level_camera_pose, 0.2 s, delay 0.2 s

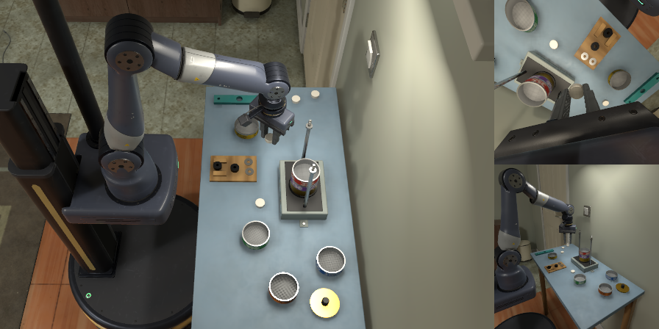R 71 1099 792, 1 100 1, -80 0 61, 26. Base. Camera 1284, 1 84 54, 100 -1 0
R518775448501600501420500561026 B500500500

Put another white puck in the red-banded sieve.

R534770435501600500421501561018
